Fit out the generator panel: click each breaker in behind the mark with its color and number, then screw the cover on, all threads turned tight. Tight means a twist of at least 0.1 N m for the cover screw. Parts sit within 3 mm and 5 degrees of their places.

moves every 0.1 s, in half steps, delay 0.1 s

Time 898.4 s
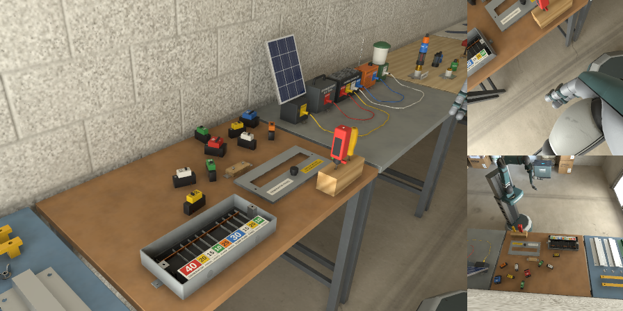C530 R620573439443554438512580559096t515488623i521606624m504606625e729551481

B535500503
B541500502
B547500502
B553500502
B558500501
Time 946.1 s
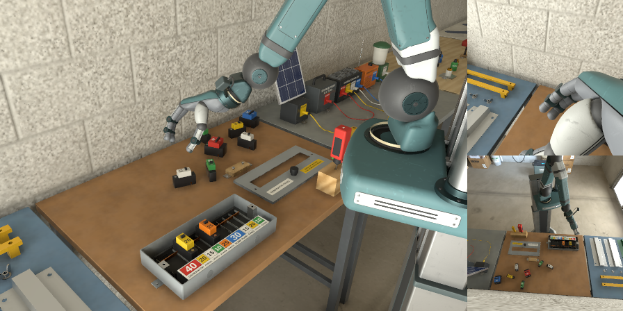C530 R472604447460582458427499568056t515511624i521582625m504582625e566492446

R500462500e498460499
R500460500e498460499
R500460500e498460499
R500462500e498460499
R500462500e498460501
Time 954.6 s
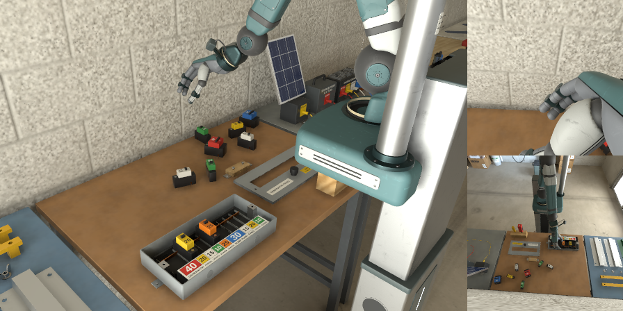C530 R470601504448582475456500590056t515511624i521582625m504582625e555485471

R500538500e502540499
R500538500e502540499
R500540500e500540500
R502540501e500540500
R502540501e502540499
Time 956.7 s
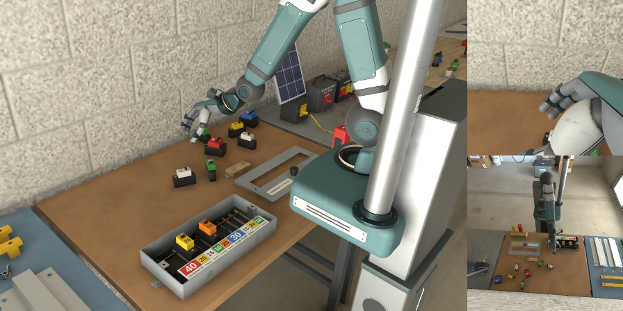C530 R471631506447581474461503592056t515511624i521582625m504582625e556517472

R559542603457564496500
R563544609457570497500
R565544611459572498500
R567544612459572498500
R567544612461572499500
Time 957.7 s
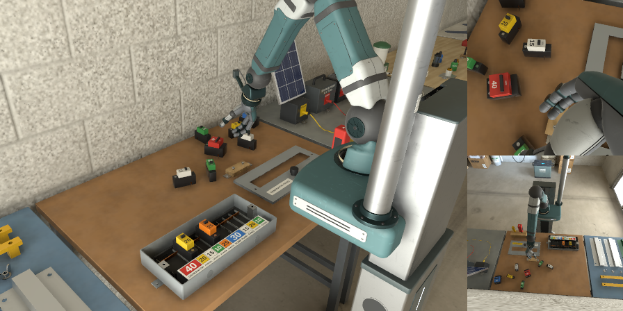C530 R501653561428570502563564543056t515511624i521582625m504582625e552529500

R561542608470572497500
R560540608472570496500
R557538603475566494500
R547532585479556494500
R535526563485542495500
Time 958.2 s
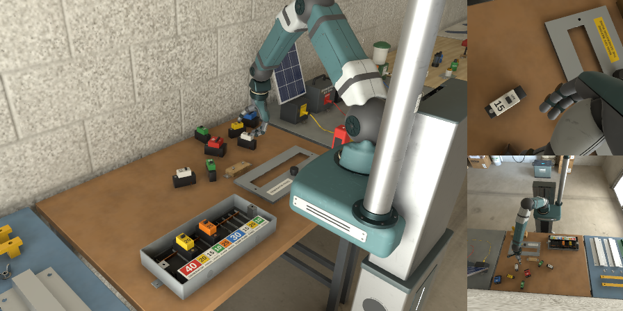C530 R517664590441576526573564477056t515511624i521582625m504582625e553546520

R519514535492524498500
hold
hold
hold
hold
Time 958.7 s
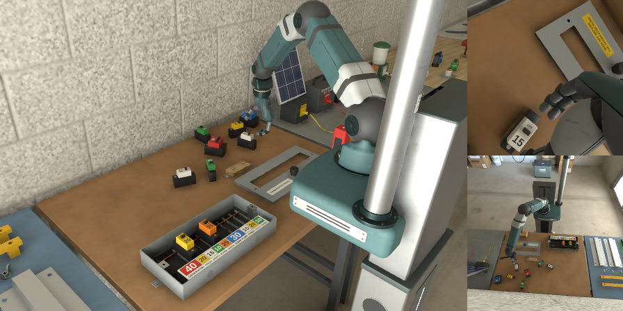C530 R522668599449580531568560458056t515511624i521582625m504582625e553554527

hold
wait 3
R498532499
R498562499500502500500
R498566499
R500550500t500505500i500495500m500495500
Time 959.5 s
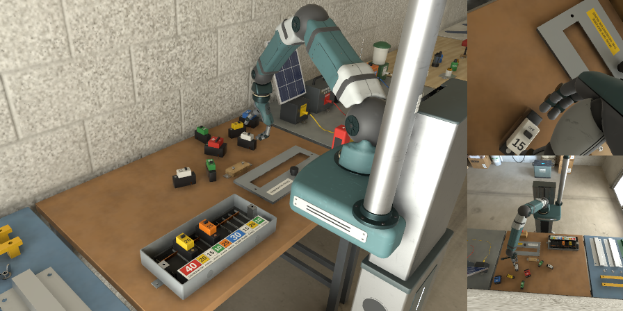C530 R522672599449580531568560458056t515511624i521582625m504582625e552558529

R501528498
Rt500505500i500495500m500495500
Rt500504500i500495500m500495500
Rt500504500i500495500m500496500
Rt500499500i499500500m500495500
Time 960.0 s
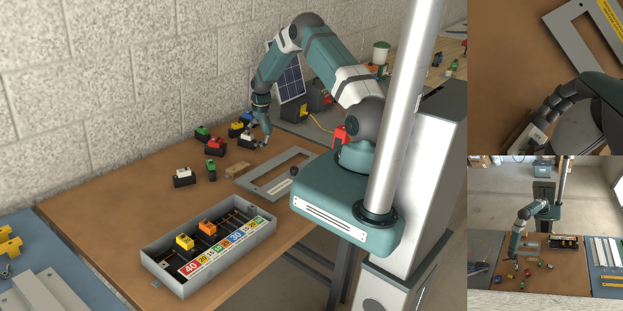C530 R521681599449580532568560458044t515516624i521576625m504576625e551562531

Rt500503500i500499500m501500500
Rt500507499i500497499m500500499
R502500501500496500500t500508499
R505500506500476500500t500507499i500495500m500498500
R510500509500452500500m500497500
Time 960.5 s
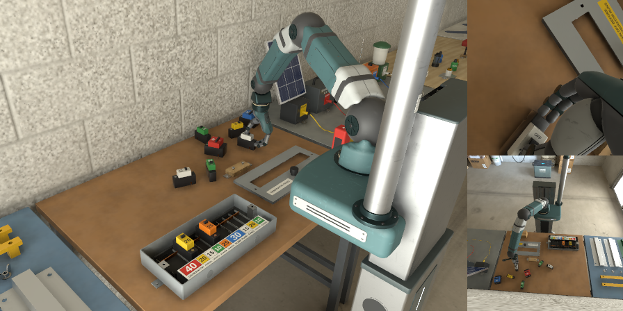C530 R522681599448580530569560460043t515518624i521575625m504576625e552562531

R511500514500432500500
R509500517500418500500i500496499
R505500518500412500500
R501500519500412500500
R497500516500410500500
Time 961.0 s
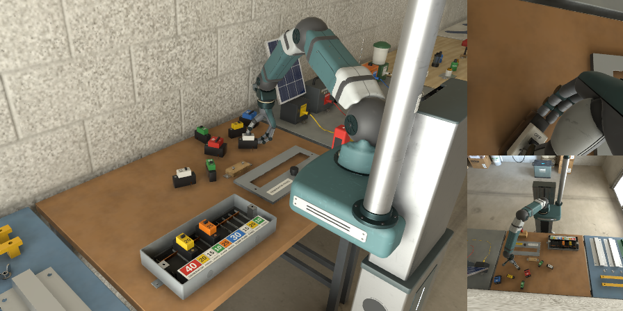C530 R523681601441580489579560514042t515518624i521574625m504575625e555566533

R493500515502410501500
R490500514502410501500
R486500511500412500500
R483500507500414500500
R480500502500416500500
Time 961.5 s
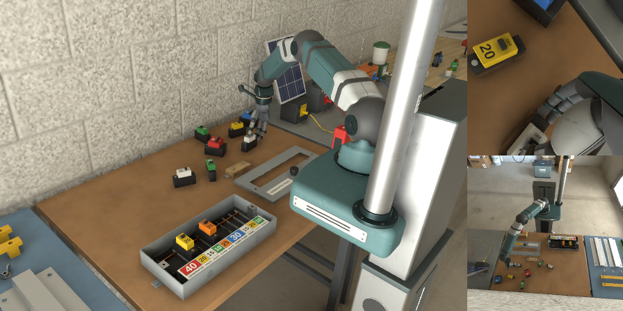C530 R522681603464580452548560564042t515518624i521574625m504575625e555575537

R484500499500430500500
R488502498500450500500
R494500498500474500500
R498500499500492500500t501505500i500497500
Rt500502500i500499500m500499500
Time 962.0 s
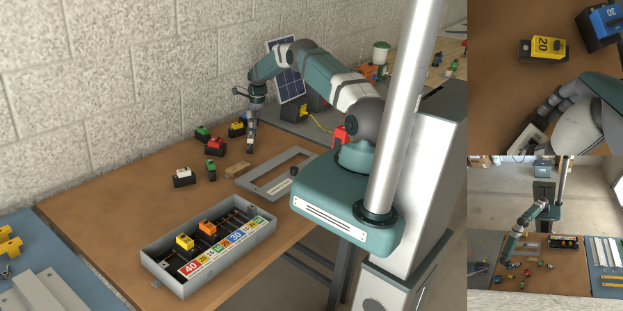C530 R520681603495580440507560579042t515518624i521574625m504575625e552582537

R500500500500500500500t500499500i500501500m500501500
Rt500497500i500503500m500504500
Rt500495500i500505500m500506500
Rt500494500i500507500m500506500
Rt500496500i500505500
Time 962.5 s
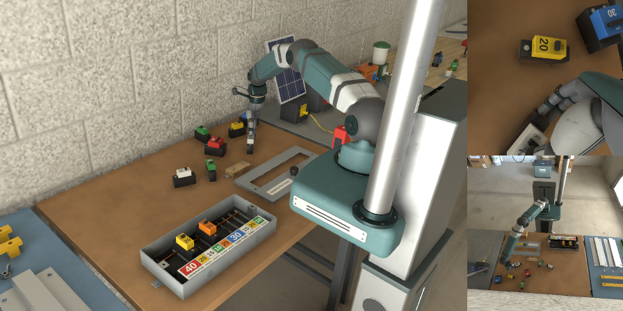C530 R520681603495580440507560579048t515514625i521577625m504578625e552582537

Rt500499500
R500496500
R500468500
R501442498504500501500t500499500i500501500m500501500
R501446490520504508500
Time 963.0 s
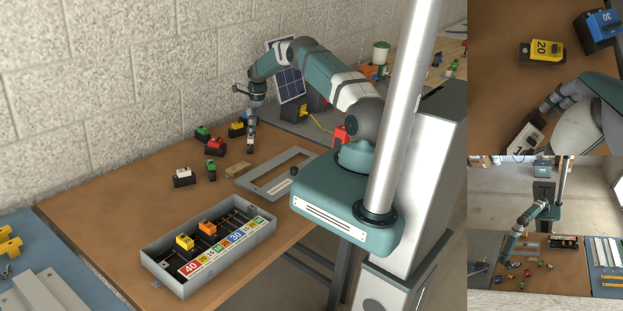C530 R520677603495580440507560580056t515511624i521582625m504582625e552580537

R503464484539508516500m500501500
R504482474554510522500
R505498468563512527500
R505506468562510529500
R504508472555508527500
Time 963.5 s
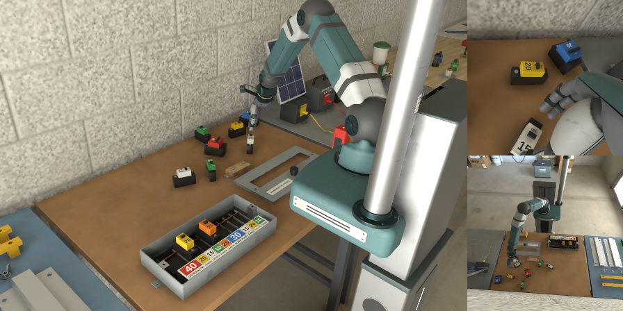C530 R520671600477594475506527596058t515510625i521583625m504583625e555552526

R501506482538506520500
R500502492
hold
R500502500500500500500
hold
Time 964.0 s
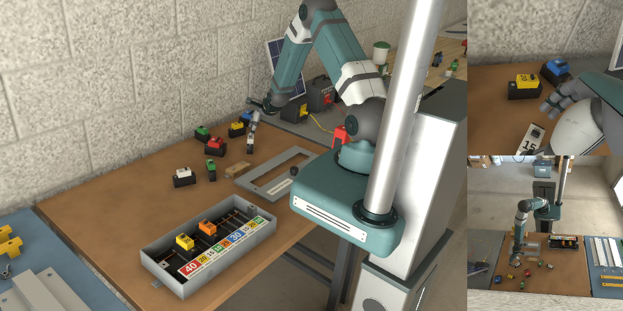C530 R520672597464593503509500600058t515510625i521583625m504583625e556548524

hold
R490484518502490492500t500505500i500495500m500495500
R478472539506476481500
R463478568508456465500t500505500i500495500m500495500
R450492589512440453500t500504500i500495500m500495500
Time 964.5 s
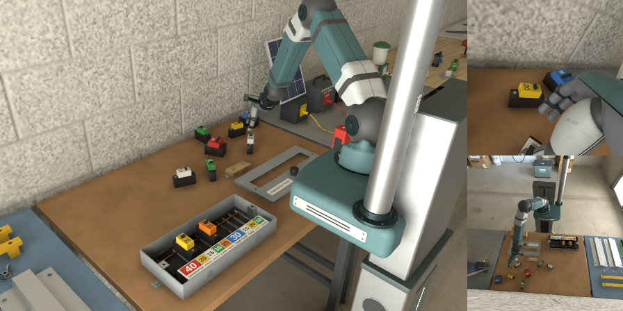C530 R517668602473596502496497600050t515514625i521579625m504579625e556548524

R445500600513434450500t500504500
R448502595512436453500m500499500
R463514568510452466500t501517497i500489498m500495499
R478526537508472481500t500505499i500496499m500498499
R491520516504488493500t500498500i500502500m500500501
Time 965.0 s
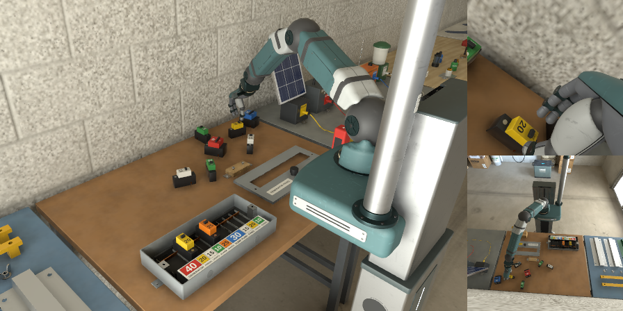C530 R506670625510599507446500584031t516526623i521569624m504573625e549567532

Ri500506501m500502501
hold
hold
R499522502
R501544502
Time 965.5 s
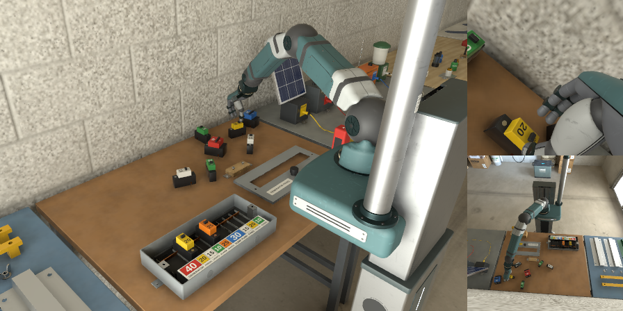C530 R506672626512599508443500582039t515520624i521574625m504574626e549571533

R502548501
R500536500t500506500i500495500m500494500
R500520500t500503500i500499500m500499500
Rt500511498i500493499m500496499
Rt500504500i500496500m500494500
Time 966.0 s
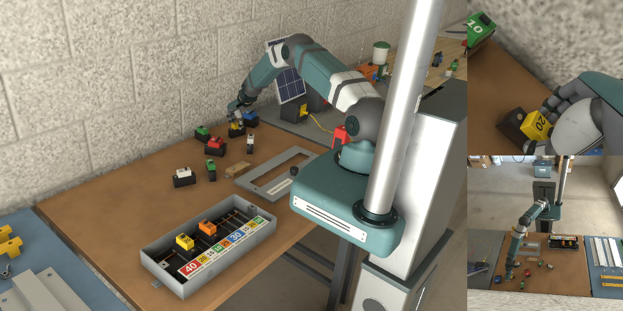C530 R506682626512599508443500582033t515524624i521572625m504571626e548578535

Rm500495500
Rt500500501i500497501m500495500
Rt500502501i500496501m500497500
Rt500503499i500498499
Rt501514496i500492497m500495498
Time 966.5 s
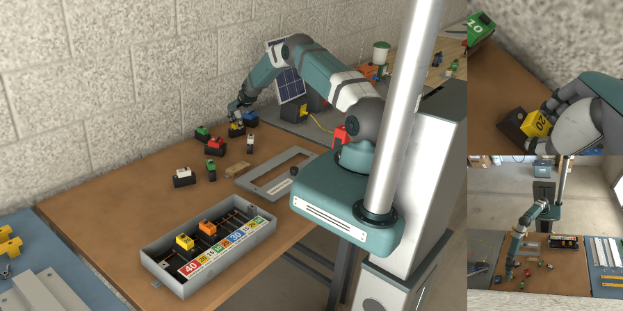C530 R506682626512599508443500582023t515528625i521565626m504565626e548578535

Rt502523492i499486495m500492497
R500492500t502524491i499485495m500491496
R500462500t502524491i499485495
R499428498t502525491i499483494m501490496
R497404489500498500500
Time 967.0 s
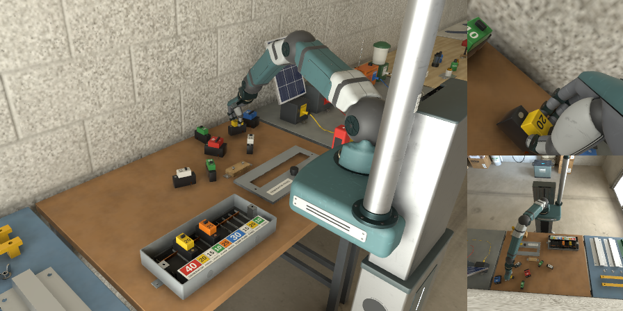C530 R506677626512599508443500582019t516531624i521564625m504564625e548575534

R494404473500496500500
R482430436500492500500
R472460400500488500500
R467482381498486499500
R465494375498484499500
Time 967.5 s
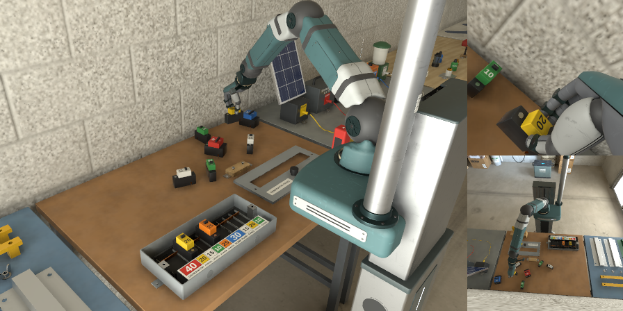C530 R502659613511599510439499579018t516530624i520564625m504564625e548554524

R465500373498484499500
R463500372498482499500
R461500371498482499500
R462502370498480499500
R461502371500478500500
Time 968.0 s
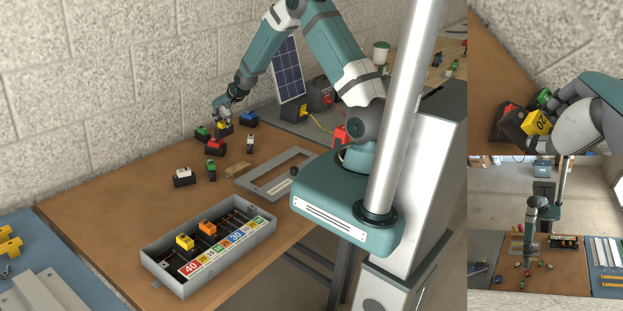C530 R492658576510599511426500567018t516530624i520564625m504564625e545539509

R461500371500478500500
R461500371498476499500
R461500371498476499500
R460500369498474499500
R461500367498472499500
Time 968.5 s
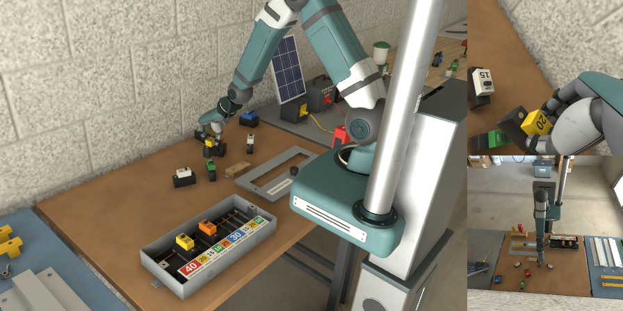C530 R483658543507599514413500550018t516530624i520564625m504564625e541531495

R461504367498472499500
R463512374498472501500t501525490m500490496
R468542398499478502500
R477572430498484499500
R486590462498492499500
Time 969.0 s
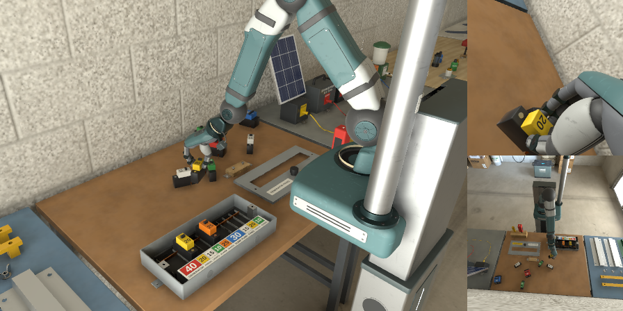C530 R475664513504599515404500529018t515531624i520564625m504564625e535530484

R493590483
R498568493
R499538498
R501516498
hold
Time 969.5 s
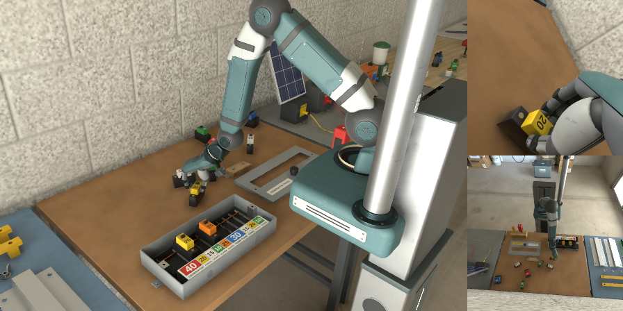C530 R474681510504599514404500526018t515531624i520564625m504564625e522543488

hold
Rt500519493i500488496m501492497
Rt500507498i500496499m500497499
Rt500499500i500501500m500501500
Rt500497500i500503500m500503500
Rt500496500i500505500m500505500
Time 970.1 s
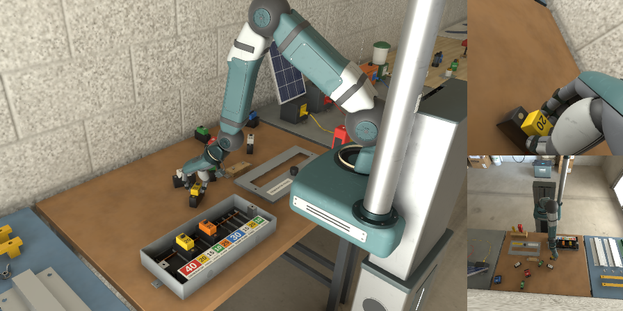C530 R474682509504599514404500526021t515529624i520565625m504565625e521544488

Rt500490500i500510500m500510500
Rt500492500i501507500m500508500
Rm500504500
R500496500
R499470502t500500501
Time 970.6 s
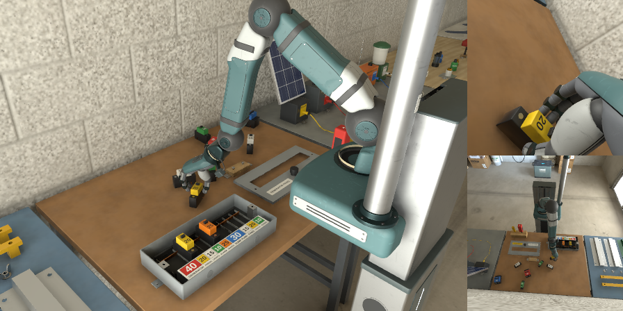C530 R474682509504599514404500526039t515520624i521574625m504574625e521544488

R499444502498504499500t500494501i500506501m501506500
R503444505484520497500t500492500i500508500m501508500
R503460511471538493500i500507500
R499478518459556492500i500503500m500503500
R500490521453570490500
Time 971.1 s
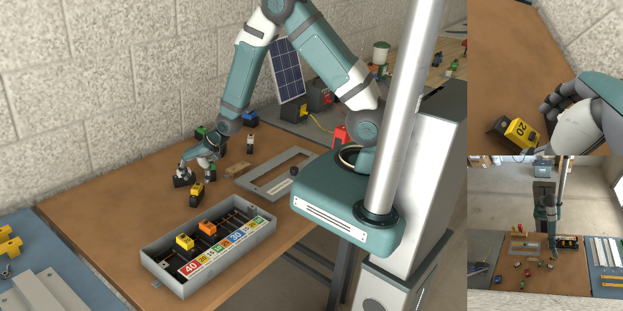C530 R474671510507600502408506540054t515512624i521581625m504581625e529536486

R504494520454578486500
R506496521457580485500
R504496520461580484500
R505496518464582481500
R507498517468582480500
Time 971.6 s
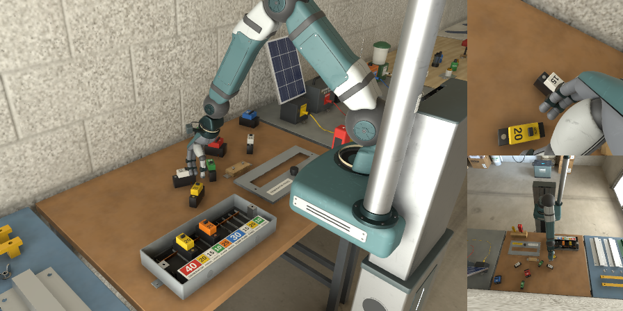C530 R474669513503590457457540581056t515511624i521582625m504582625e530536489

R508498515475576478500
R505498512480560482500
R504498507488544486500
R503498503494524492500
hold
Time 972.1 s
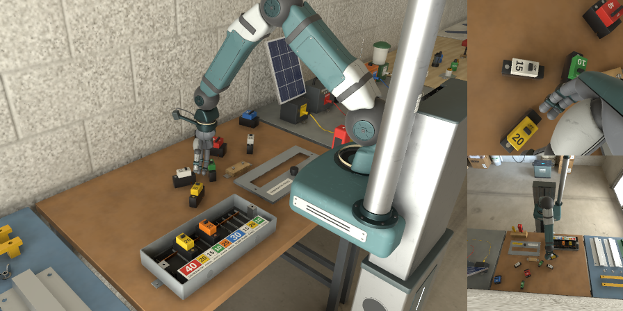C530 R475668516485580442518560578056t515511624i521582625m504582625e528540493

hold
hold
R500532500500504500500
R502562501500506500500
R502566501500504500500
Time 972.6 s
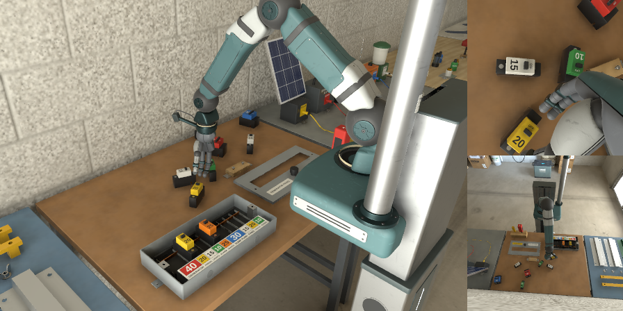C530 R476672516483580442523560577056t515511624i521582625m504582625e527541494

R500552500t500506500i500495500m500495500
R500530500
Rt500506500i500495500m500495500
R500500500t500504500i500495500m500495500
Rt500499500i500495500m500495500
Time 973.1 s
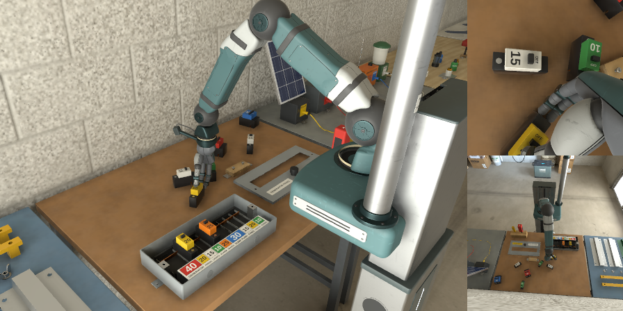C530 R475681516483580442523560576045t515516624i521577625m504577625e522548497

Rt501500500i500499500m499500500
Rt501505500i500498500m500500499
Rt501509499
R502500499500498500500i500497499m500498499
R508500486500486500500t500507499i500495499m500497500
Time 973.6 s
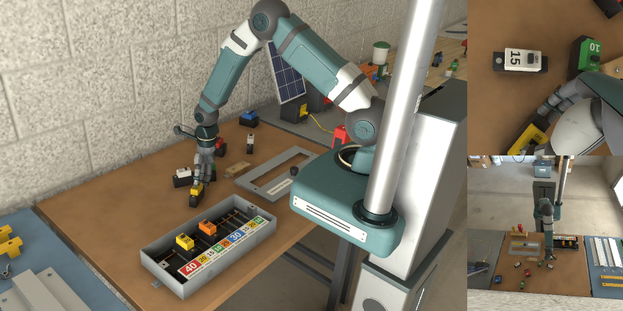C530 R475681516482580442523560576043t515517624i521575626m504576625e522548497

R511500472500470500500
R499500477500446500500
R484500489500422500500
R477500493500410500500
R476500489500410500500
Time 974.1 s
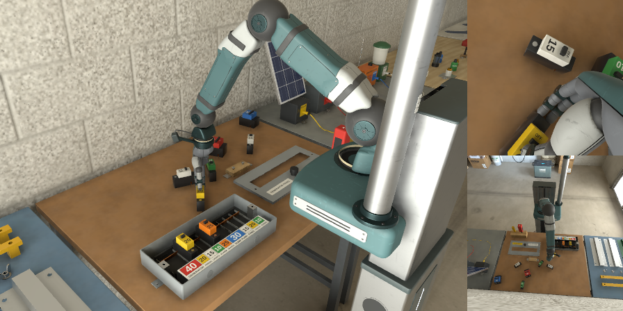C530 R476681512511580441485560579042t515518624i521575625m504575625e521549495

R481500486500426500500
R486500490500446500500
R495502494500470500500
Rt500504500i500497500
Rt500502500i500499500m500499500
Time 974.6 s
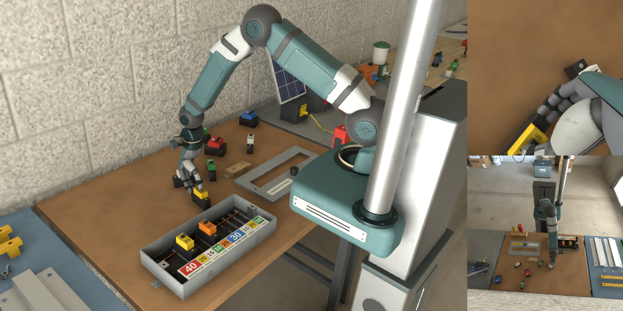C530 R473681510538580454448560561042t515518624i521575625m504575625e518552493

R500500500t500499500i500501500m500501500
Rt500498500i500504500m500504500
Rt500496500i500506500m500506500
Rt500494500i500506500m500506500
Rt500496500
